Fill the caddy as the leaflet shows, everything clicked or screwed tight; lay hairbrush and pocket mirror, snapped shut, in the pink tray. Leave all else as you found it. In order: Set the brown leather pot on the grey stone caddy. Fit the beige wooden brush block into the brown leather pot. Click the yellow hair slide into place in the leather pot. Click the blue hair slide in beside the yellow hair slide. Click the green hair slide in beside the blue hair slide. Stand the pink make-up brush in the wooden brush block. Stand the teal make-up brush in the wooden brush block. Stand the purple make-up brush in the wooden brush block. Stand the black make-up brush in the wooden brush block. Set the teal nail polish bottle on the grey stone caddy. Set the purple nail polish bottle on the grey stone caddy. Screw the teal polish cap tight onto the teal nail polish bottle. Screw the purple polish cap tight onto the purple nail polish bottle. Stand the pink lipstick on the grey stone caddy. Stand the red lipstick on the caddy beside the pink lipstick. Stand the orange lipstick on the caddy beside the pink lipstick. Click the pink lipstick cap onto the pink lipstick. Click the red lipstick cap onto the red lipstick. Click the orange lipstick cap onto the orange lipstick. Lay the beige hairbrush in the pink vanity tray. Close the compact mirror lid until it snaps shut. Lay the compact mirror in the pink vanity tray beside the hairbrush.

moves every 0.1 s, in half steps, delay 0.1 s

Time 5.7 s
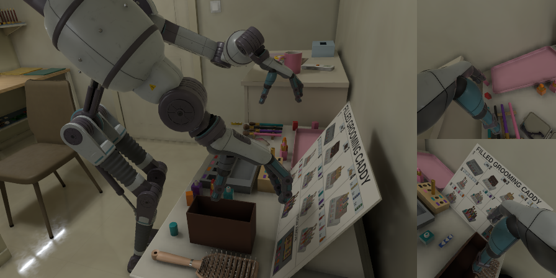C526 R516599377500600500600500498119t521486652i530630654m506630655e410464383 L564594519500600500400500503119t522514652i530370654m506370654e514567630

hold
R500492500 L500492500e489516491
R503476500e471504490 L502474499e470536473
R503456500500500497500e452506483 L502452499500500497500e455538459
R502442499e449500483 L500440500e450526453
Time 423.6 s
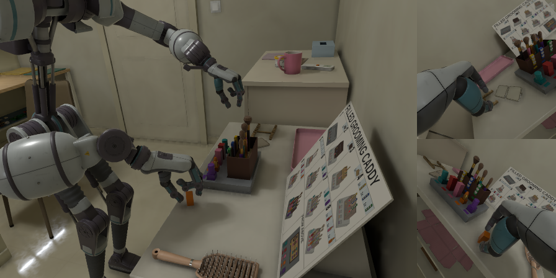C526 R477624414524597502597476508019t522531653i523586654m509554593e332578369 L518596521520597490414522546013t521465653i523418655m509446592e440538646

Rt500504500i500496500
Rt500503500i500496500
Rt499503500i500496500
Rt500503500i501496500
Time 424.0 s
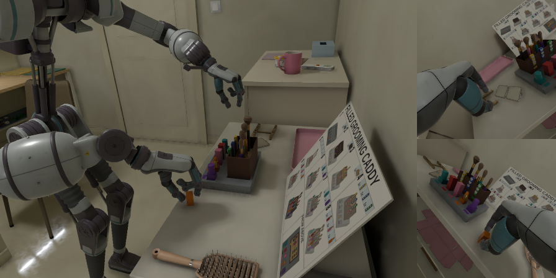C526 R477624414524597502597476508011t522536653i523580655m509554593e332578369 L518596521520597490414522546013t521465653i523418655m509446592e440538646

Rt500503500i501496500
Rt500503500i500496500
Rt500499500i499500500
Rt500504499i500496499m500500499
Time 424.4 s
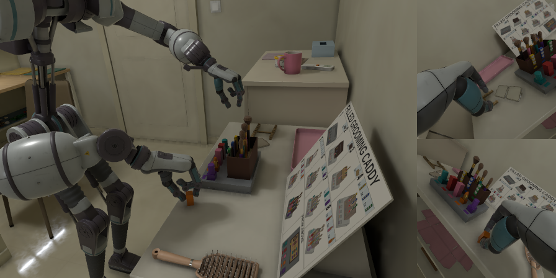C526 R477624414524597502597476508007t521538653i523577655m509554593e332578369 L518596521520597490414522546013t521465653i523418655m509446592e440538646

Rt501509497i501492497m500500496
Rt501511497i502490497
Rm500500496
Rt501510498i501491498m500500496
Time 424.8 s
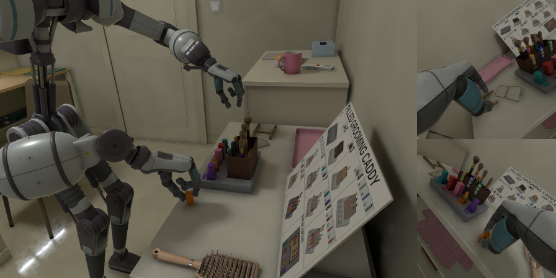C526 R477624414524597502597476508005t521539653i524575654m509554589e332578369 L518596521520597490414522546013t521465653i523418655m509446592e440538646

Rm500500496
Rt501511497i501490497m500500496
R500496500
R500482500m500500496
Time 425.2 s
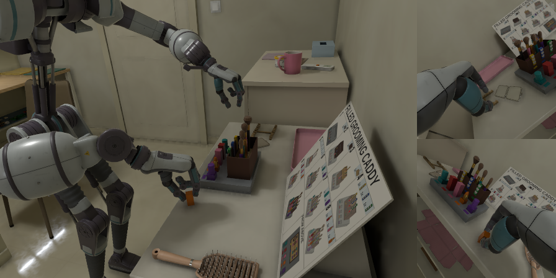C526 R477624414524597502597476508005t521540653i524575654m509554584e332578369 L518596521520597490414522546013t521465653i523418655m509446592e440538646

R503462503500502500500
R508442512500506500500
R518428527501510502500m500501498
R529424546500518503500
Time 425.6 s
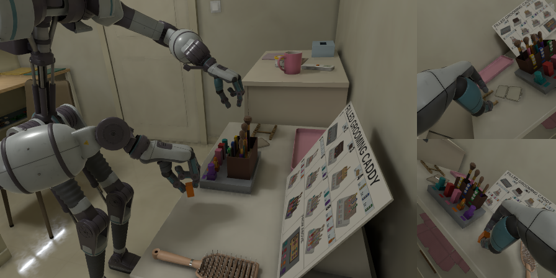C526 R478615416525597501597475506005t521540653i524575654m509554580e333578368 L518596521520597490414522546013t521465653i523418655m509446592e440538646

R541426564500524503500e583562564
R546438576500528503500
R550448578500530503500
R547470578501530504500
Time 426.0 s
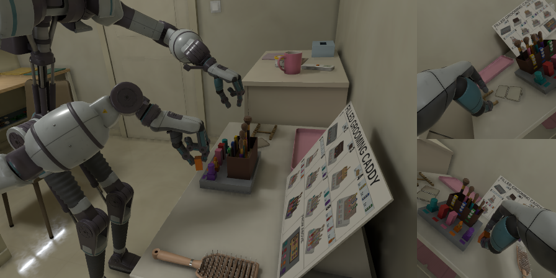C526 R487600430523597498596477486005t521540653i524575654m509555579e354593385 L518596521520598490414522546013t521465653i523418655m509446592e440538646

R546484573500528503500
R541496567500526503500
R535504557498522501500e562526576
R522520539498514501500
